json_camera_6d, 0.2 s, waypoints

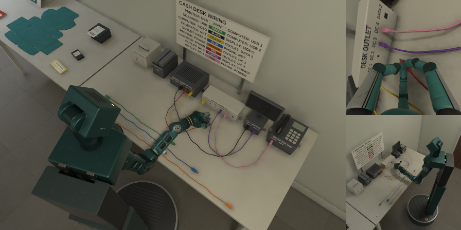R 206 26 1467, 65 2 76, -55 69 46, 2, tips 0 -2 146, 11 6 151, -11 7 151. Base. Camera 1292, -3 -53 -85
{"arm": {"position": [0.206, 0.026, 1.467], "rotation": [0.516, 0.719, -0.467, -0.553, 0.695, 0.459], "gripper": 0.002, "thumb": [0.000, -0.002, 0.146], "index": [0.011, 0.006, 0.151], "middle": [-0.011, 0.007, 0.151]}, "base": [0.000, 0.000, 0.000]}

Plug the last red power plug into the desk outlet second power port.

{"arm": {"position": [0.202, 0.018, 1.445], "rotation": [0.528, 0.716, -0.456, -0.504, 0.696, 0.511], "gripper": 0.003, "thumb": [0.000, 0.002, 0.144], "index": [-0.013, -0.006, 0.134], "middle": [0.013, -0.005, 0.135]}, "base": [0.000, 0.000, 0.000]}
